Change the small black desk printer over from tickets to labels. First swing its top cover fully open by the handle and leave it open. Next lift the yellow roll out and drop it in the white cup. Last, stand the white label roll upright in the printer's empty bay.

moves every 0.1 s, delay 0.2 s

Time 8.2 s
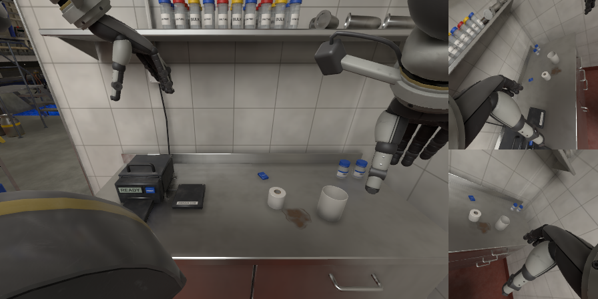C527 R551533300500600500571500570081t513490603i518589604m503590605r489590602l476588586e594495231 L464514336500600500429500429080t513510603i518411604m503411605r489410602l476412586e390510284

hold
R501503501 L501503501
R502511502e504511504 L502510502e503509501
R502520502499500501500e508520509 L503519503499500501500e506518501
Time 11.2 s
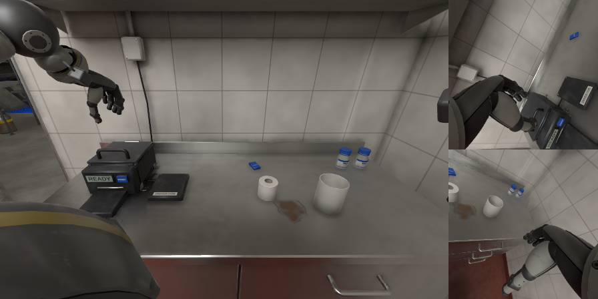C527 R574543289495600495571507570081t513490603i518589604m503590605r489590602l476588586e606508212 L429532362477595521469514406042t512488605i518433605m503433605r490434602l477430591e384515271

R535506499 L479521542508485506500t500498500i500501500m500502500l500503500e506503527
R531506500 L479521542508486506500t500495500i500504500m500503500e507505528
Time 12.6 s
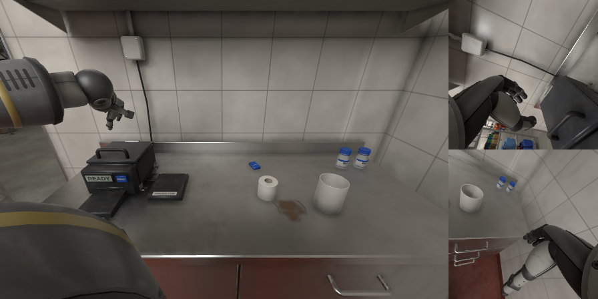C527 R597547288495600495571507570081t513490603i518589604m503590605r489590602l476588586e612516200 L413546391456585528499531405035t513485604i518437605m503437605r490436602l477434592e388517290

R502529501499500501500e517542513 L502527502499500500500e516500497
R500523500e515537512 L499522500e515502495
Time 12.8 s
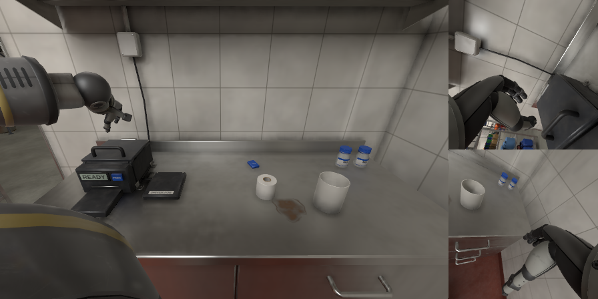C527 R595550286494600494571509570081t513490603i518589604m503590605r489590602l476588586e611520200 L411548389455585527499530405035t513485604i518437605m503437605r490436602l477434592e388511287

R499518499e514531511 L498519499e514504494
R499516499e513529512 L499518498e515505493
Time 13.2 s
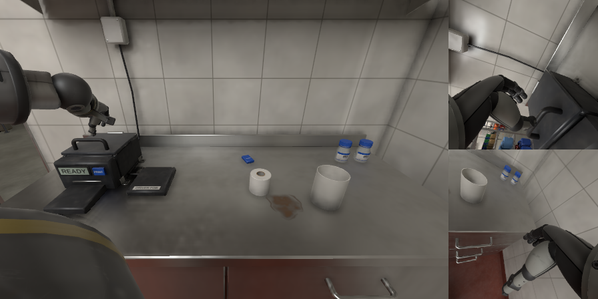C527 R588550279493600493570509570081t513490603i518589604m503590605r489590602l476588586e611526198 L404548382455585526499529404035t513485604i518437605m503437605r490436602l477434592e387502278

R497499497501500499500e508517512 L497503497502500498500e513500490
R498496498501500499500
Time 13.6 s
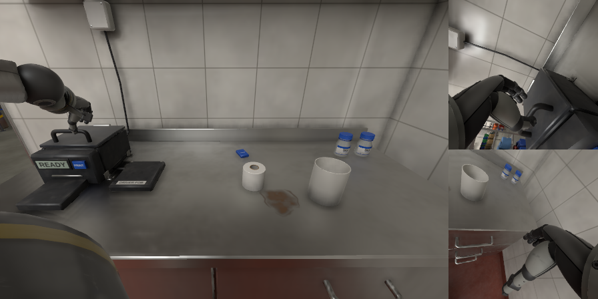C527 R581544272495600495571507570081t513490603i518589604m503590605r489590602l476588586e610529198 L397543375456585528499531405035t513485604i518437605m503437605r490436602l477434592e388495269

hold
L495509502t500499500i500501500m500501500r500501500l500502500
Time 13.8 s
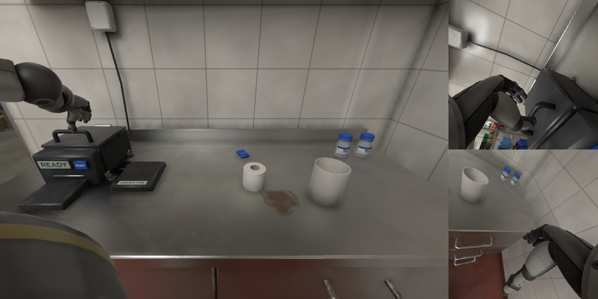C527 R582543272496600496571506570081t513490603i518589604m503590605r489590602l476588586e611529199 L397543376457586528500531405035t513485604i518437605m503437605r490436602l477434592e389495269

L488515501t500495500i500505500m500504500r500505500l500505500
L487518502r500505500l500506500
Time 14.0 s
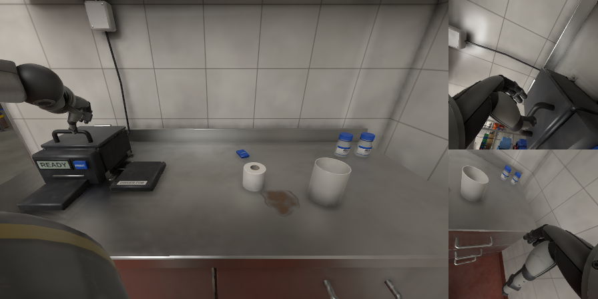C527 R582544272495600495571507570081t513490603i518589604m503590605r489590602l476588586e610529198 L397543376456586528499531405035t513485604i518437605m503437605r490436602l477434592e388495269

L492516504t500496500i500505500m500504500r500505500l500505500
L496509503t500496500i500505500m500504500r500505500l500505500
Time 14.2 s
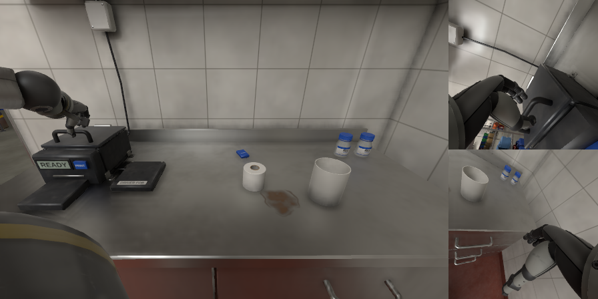C527 R582544273495600495571507570081t513490603i518589604m503590605r489590602l476588586e611529198 L394547376457586528500531405030t513482604i518439605m504439605r490439602l477437592e388496269

Li500505500m500504500r500505500l500505500
L499500500500499500500t500496500i500505500m500504500r500505500l500505500
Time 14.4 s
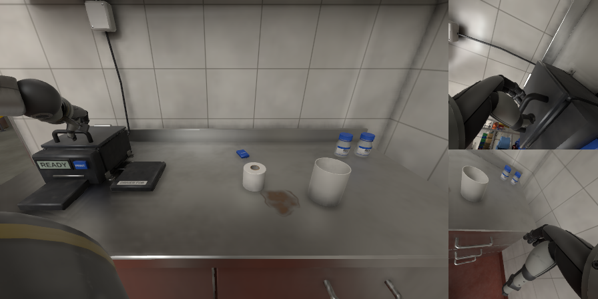C527 R582544273495600495571507570081t513490603i518589604m503590605r489590602l476588586e611529198 L393550377456586528499531405026t513480604i518442605m504441605r490441602l477441592e387498270

Lt500496500i500505500m500504500r500505500l500505500
Lt500496500i500505500m500504500r500505500l500505500
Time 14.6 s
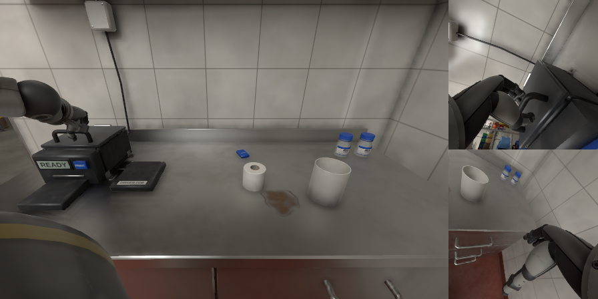C527 R582544273495600495571507570081t513490603i518589604m503590605r489590602l476588586e611529198 L392550377456586528500531405021t513478604i518445605m504444605r490445602l477444592e387499270

Lt500496500i500505500m500504500r500505500l500505500
Lt500496500i500505500m500504500r500505500l500505500
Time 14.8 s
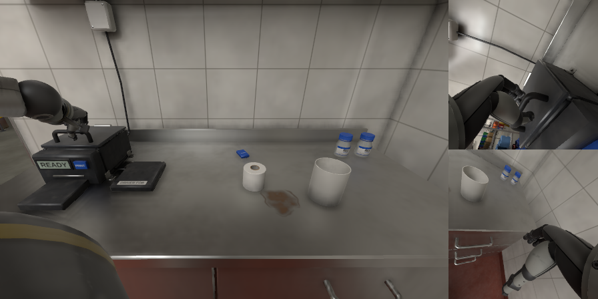C527 R582544273495600495571507570081t513490603i518589604m503590605r489590602l476588586e611529198 L392550377456586528500531405016t513476604i518448605m504446605r490448602l477447592e387499270

L500501500t500496500i500505500m500504500r500500499l500505500
Lt500496500i500506500m500499500r500500499l500505500
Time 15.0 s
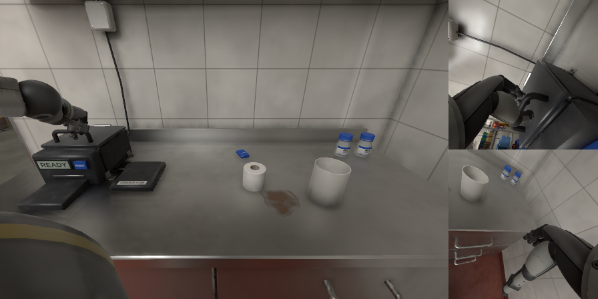C527 R582544273495600495571507570081t513490603i518589604m503590605r489590602l476588586e611529198 L392550377456586528500531405011t513473604i518451605m504448605r489450603l477450592e387499270

Lt500496500i500504500m500499500l500504500
Lt499496500i500501499
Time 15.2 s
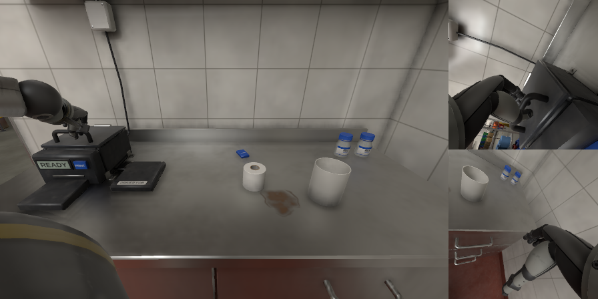C527 R582544273495600495571507570081t513490603i518589604m503590605r489590602l476588586e611529198 L392550377456586528500531405007t513471604i518453606m504450605r489450602l477453592e387499270

Lt499496500i500502498
Lt500496498i499509497m500501499l500502500
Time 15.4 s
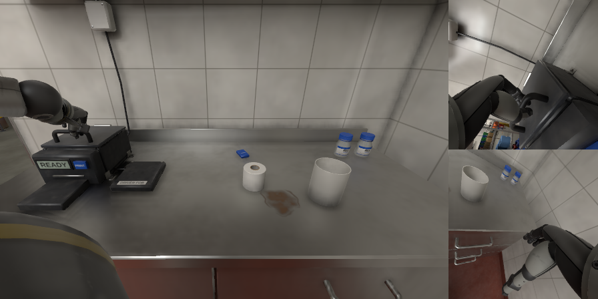C527 R582544273495600495571507570081t513490603i518589604m503590605r489590602l476588586e611529198 L392550377456586528500531405006t513469605i518452607m504448605r489449602l477456592e387499270

Lt502488495i499514495m500504498r500501500
L500497499t503480491i498518493m500506498r500502499
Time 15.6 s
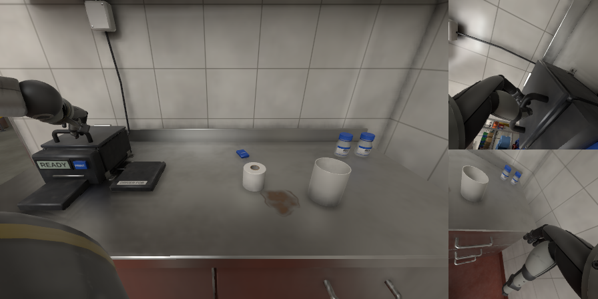C527 R582544273495600495571507570081t513490603i518589604m503590605r489590602l476588586e611529198 L392550377456586528500531405006t513469605i518452607m504448605r489449602l477456592e387499270

L500493500t502479491i498518493r500502499
L501485502499501500500t502479490r500502499
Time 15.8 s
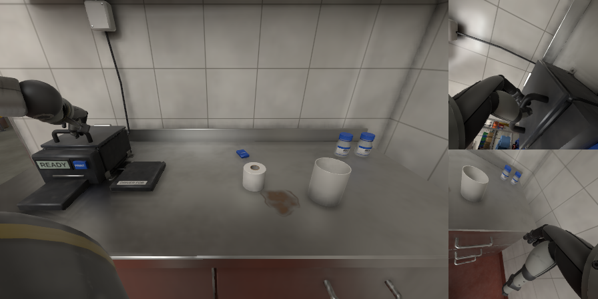C527 R582544273495600495571507570081t513490603i518589604m503590605r489590602l476588586e611529198 L392550377456586527500531405003t513468604i518454607m503450604r489450602l477457592e387499270

L501476505i498515494m500502499
L501468510499500500500t501478490i497513494
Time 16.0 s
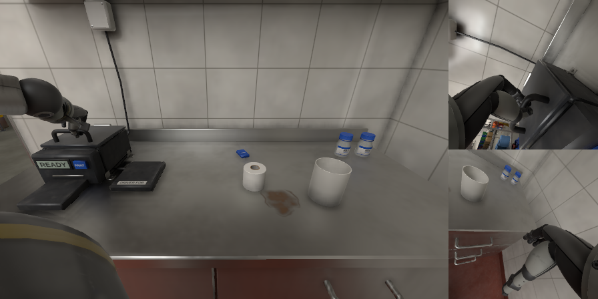C527 R582544272495600495571507570081t513490603i518589604m503590605r489590602l476588586e611529198 L392550377456586526501530405002t514469605i519456606m503452604r489451601l477458592e387498270

L501468514497500500500
L502467519497501501500
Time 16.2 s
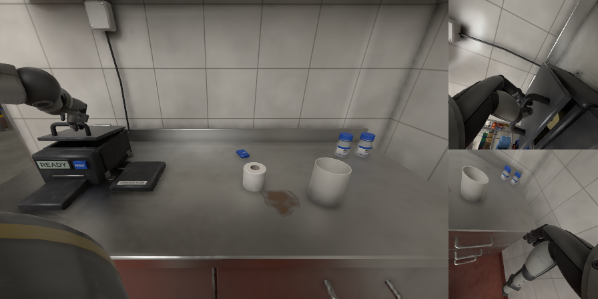C527 R582544272495600495571507570081t513490603i518589604m503590605r489590602l476588586e611529198 L392544379456586526500529404002t514469604i523456606m503452604r489452601l477458592e389496271

L502468523498501501500i492515494
L502470526498501500500
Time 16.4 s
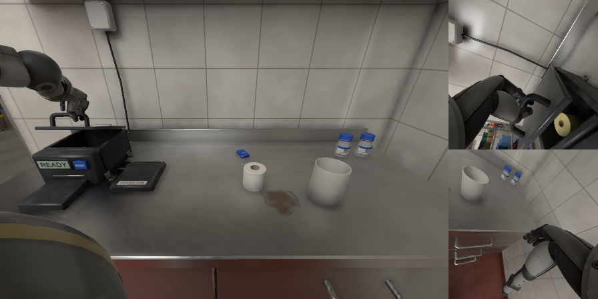C527 R582544273495600495571507570081t513490603i518589604m503590605r489590602l476588586e611529198 L392537383456587523501527404001t514468604i524456606m503452604r489452601l477458592e391493274

L502473529497501500500
L501476532498501500500t503480491i496513494r501502500
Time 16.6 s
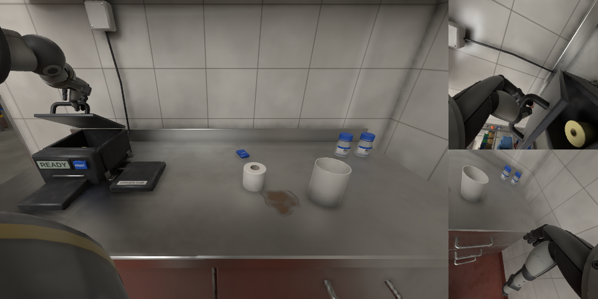C527 R582544272495600495571507570081t513490603i518589604m503590605r489590602l476588586e611529198 L392531388456587522501525403000t513468604i521457606m503453604r489451601l477458592e394491278

L501479533498501500500
L502483535498500500500
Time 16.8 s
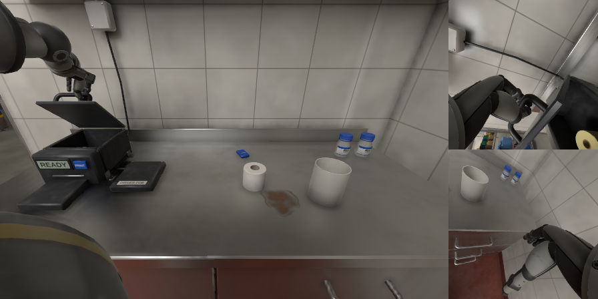C527 R582544272495600495571507570081t513490603i518589604m503590605r489590602l476588586e611529198 L392527395456588520500522402000t512467603i520457606m503453604r489451601l477458592e396491284

L502486536498500500500t503482492r500505498
L503490536498501500500
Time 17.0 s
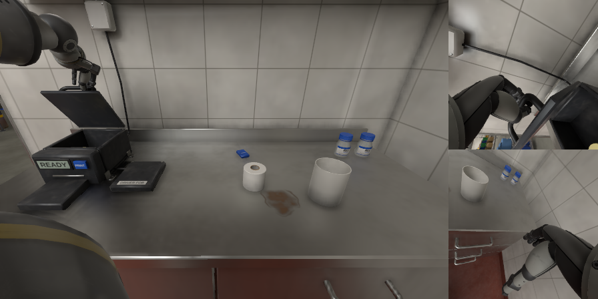C527 R582544272495600495571507570081t513490603i518589604m503590605r489590602l476588586e611529198 L392523402456588518500520402000t513465603i521458605m503453604r490450602l477458592e399493292

L503492534499501500500
L502495529499500500500
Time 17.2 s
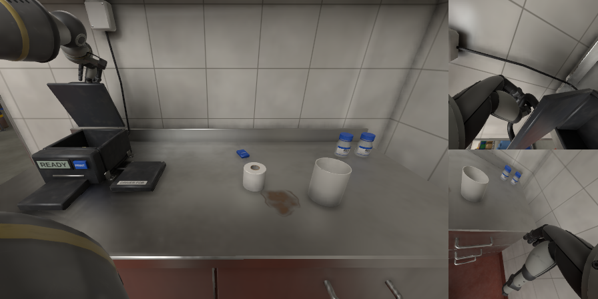C527 R582544272495600495571507570081t513490603i518589604m503590605r489590602l476588586e611529198 L393522410456589516501518402000t513465603i521459605m503453604r490451602l477458592e403495300

L502497524
L502500522500501501500t504480491
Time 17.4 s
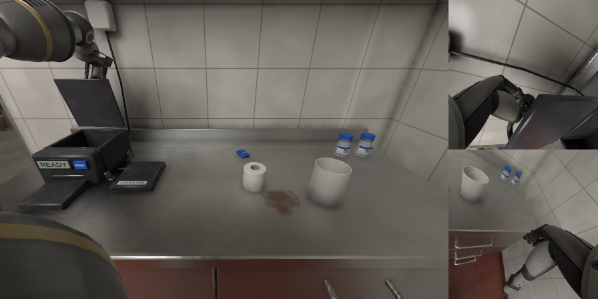C527 R582544272495600495571507570081t513490603i518589604m503590605r489590602l476588586e611529198 L393521417457589514500516401000t513467603i521460605m503453603r489452601l477458592e409498309

L502502521t504477490i496508496r501501500
L502503515m500501500r500499501
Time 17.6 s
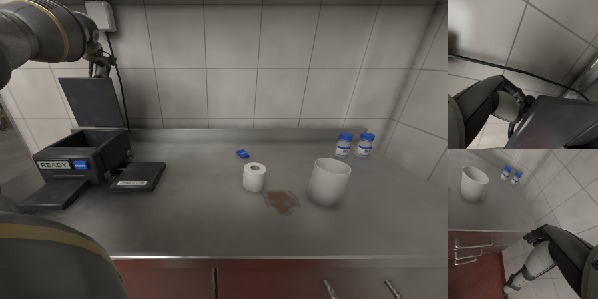C527 R582544273495600495571507570081t513490603i518589604m503590605r489590602l476588586e611529198 L393521421457589512501514401000t513470605i520461604m503454603r490454601l477458592e414500315

L501502508502500501500t505474489i498505498
Li501502500
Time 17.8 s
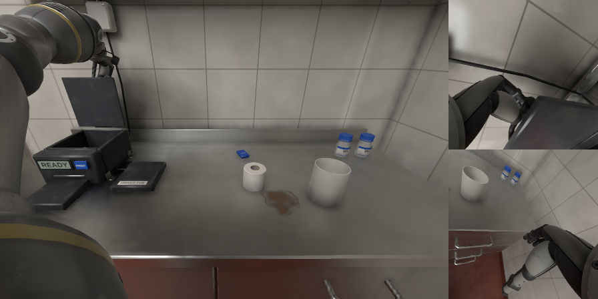C527 R582544273495600495571507570081t513490603i518589604m503590605r489590602l476588586e611529199 L393521425457589511500513401002t513473605i517462604m503454603r490455601l477458592e420503321

Lr500501500
Lt504479493i500502499
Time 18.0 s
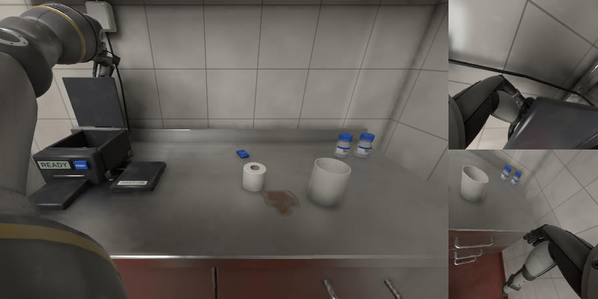C527 R582544273495600495571507570081t513490603i518589604m503590605r489590602l476588586e611529198 L393521425457590511501512401002t513473605i516462604m503455603r490454601l477458592e422503322

L501500506t501493498i499502499r500501500
L501499507t499500500i499501500r500499500
L501499507m500499500r500498500l500499500
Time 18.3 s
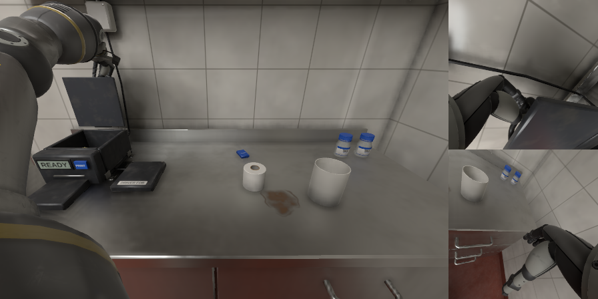C527 R582544273495600495571507570081t513490603i518589604m503590605r489590602l476588586e611529198 L393521425457589511501512401003t513473605i518461605m503455603r490454601l477458592e423503322

L501498506t500498499i500496501m500498500r500497500l500498500
L500497505501500500500t501498499i500498500
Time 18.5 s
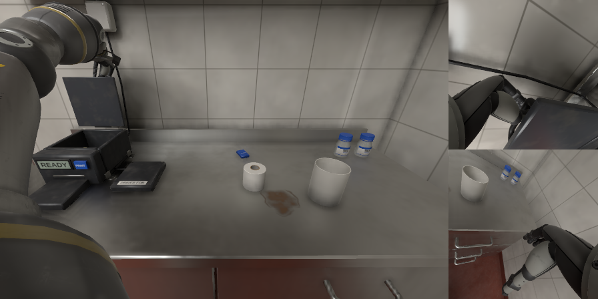C527 R582544273495600495571507570081t513490603i518589604m503590605r489590602l476588586e611529198 L393521425457589511501513401005t512476606i517462604m503455603r490454601l477458592e424504323

L500495505501500500500t501499499i499496500m500496500r500496500l500496500
L500486504506500501500t500500498i499489501m500492501r500493500l500494500
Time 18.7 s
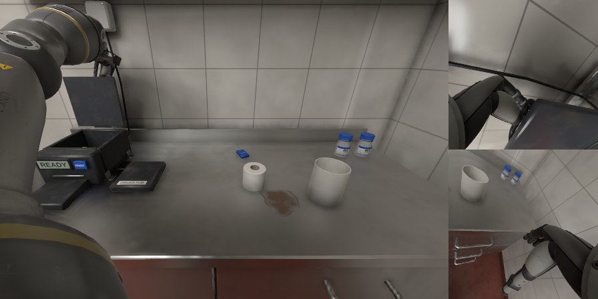C527 R582544273495600495571507570081t513490603i518589604m503590605r489590602l476588586e611529198 L393521426456589512500514401008t512478606i517461604m503454603r490453601l477457592e425504324

L500476500511500501500i500488501m500491502r500493501l499489500
L499467493514501499500t499495498i501489501l500490500
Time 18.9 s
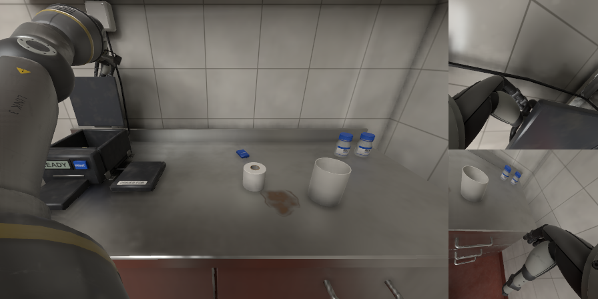C527 R582544272495600495571507570081t513490603i518589604m503590605r489590602l476588586e611529198 L393521427457589512500514401012t513481606i516459604m503452603r490451601l477455592e429506326

L499465488514501498500t500496499i501493500m500498501
L497475478508501497500i501496500l500496500e468482465
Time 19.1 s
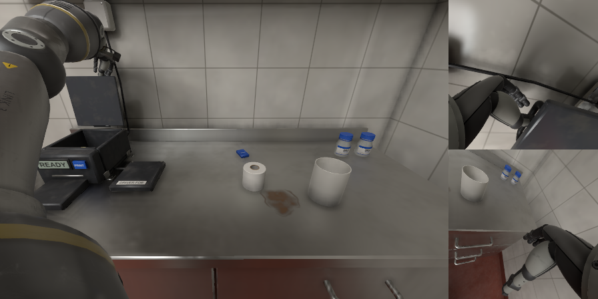C527 R582544272495600495571507570081t513490603i518589604m503590605r489590602l476588586e611529198 L393515428456588519500522402020t513481605i516451605m503446604r490446601l477450592e424502323

L494486466501501495500e467485461
L491494455497502493500
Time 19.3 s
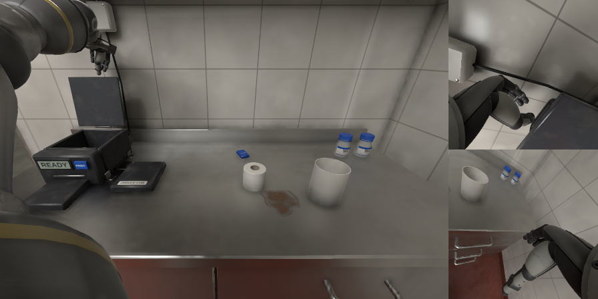C527 R582544273495600495571507570081t513490603i518589604m503590605r489590602l476588586e611529198 L393508426457586529500532405021t513478604i517446605m503444605r490444602l477444592e417499317

L491499450495503492500
L491508450493504490500
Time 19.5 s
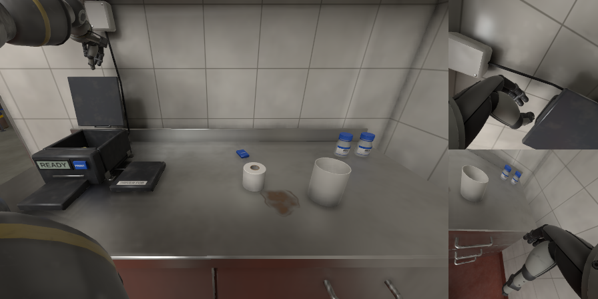C527 R582544273495600495571507570081t513490603i518589604m503590605r489590602l476588586e611529198 L392505419460587530500533406020t513477604i517445605m503444605r490444602l477443592e410495308

L492519454490505487500
L493529463489506485500
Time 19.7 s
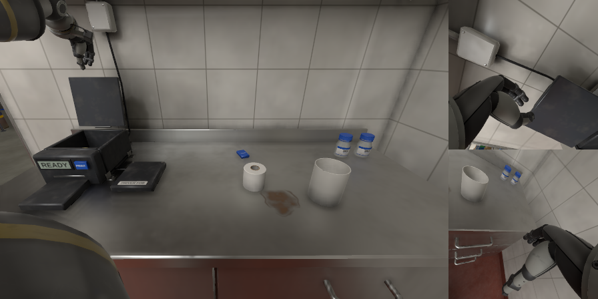C527 R582544273495600495571507570081t513490603i518589604m503590605r489590602l476588586e611529198 L390505409466590528500530405020t513477604i517444605m503444605r490444602l477442592e402496300

L495538475490507485500e482521486
L497541485490507486500e487522494
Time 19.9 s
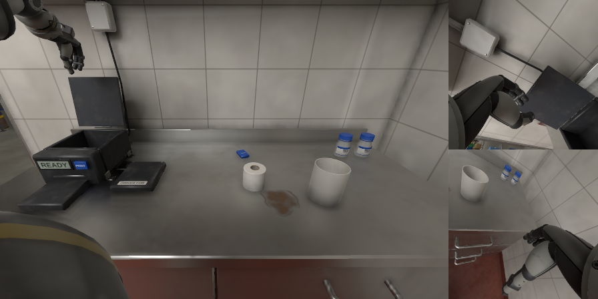C527 R582544273495600495571507570081t513490603i518589604m503590605r489590602l476588586e611529198 L388509398475594523499524403020t513477604i517444605m503444605r490444602l477442592e395499292

L498536491492506488500
L499526495494504491500
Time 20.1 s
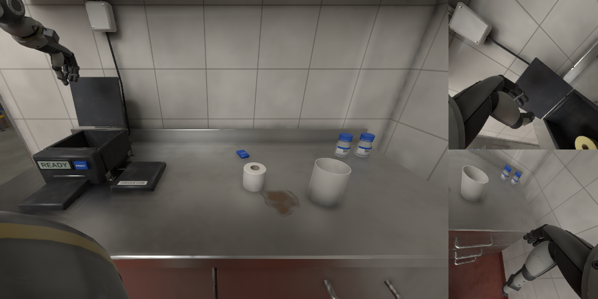C527 R582544273495600495571507570081t513490603i518589604m503590605r489590602l476588586e611529198 L388517392487598517496517401020t513477604i517444605m503444605r490444602l477442592e391503288

L499513498497502495500
hold
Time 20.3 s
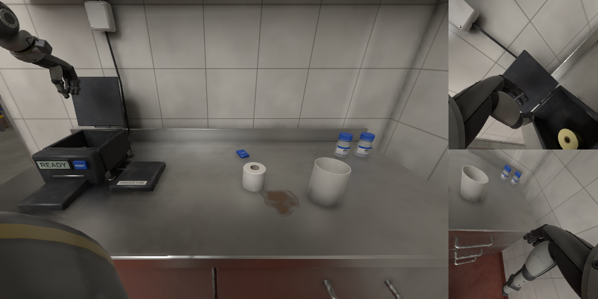C527 R582544273495600495571507570081t513490603i518589604m503590605r489590602l476588586e611529198 L387525390497599511493511401020t513477604i517444605m503444605r490444602l477442592e388508288

hold
hold
